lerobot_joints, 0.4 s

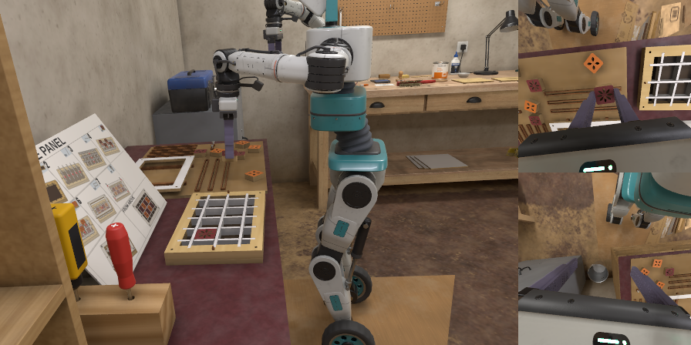R joints 135 54 -100 124 -54 98 -110, 310 -208 281, 0 0 -100, 0 100 0, 128. L joints 97 94 -92 124 93 -89 47, 335 406 113, 7 -5 -100, -29 95 -7, 43. Torso joints 386. Base. Camera -19 1447 450, 23 -91 -35, -97 -23 -5
{"right_j1.pos": 134.8, "right_j2.pos": 54.0, "right_j3.pos": -100.0, "right_j4.pos": 123.6, "right_j5.pos": -53.5, "right_j6.pos": 97.7, "right_j7.pos": -110.1, "right_grip.pos": 100, "left_j1.pos": 96.5, "left_j2.pos": 94.0, "left_j3.pos": -92.0, "left_j4.pos": 124.1, "left_j5.pos": 92.6, "left_j6.pos": -89.1, "left_j7.pos": 47.4, "left_grip.pos": 34, "t1.pos": 385.7, "forward.pos": 0.0, "left.pos": 0.0, "turn_left.pos": 0.0}

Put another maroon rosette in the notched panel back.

{"right_j1.pos": 134.7, "right_j2.pos": 54.0, "right_j3.pos": -100.1, "right_j4.pos": 123.8, "right_j5.pos": -53.7, "right_j6.pos": 97.6, "right_j7.pos": -110.1, "right_grip.pos": 100, "left_j1.pos": 103.3, "left_j2.pos": 103.6, "left_j3.pos": -97.2, "left_j4.pos": 112.3, "left_j5.pos": 92.0, "left_j6.pos": -89.3, "left_j7.pos": 23.6, "left_grip.pos": 26, "t1.pos": 387.2, "forward.pos": 0.0, "left.pos": 0.0, "turn_left.pos": 0.0}
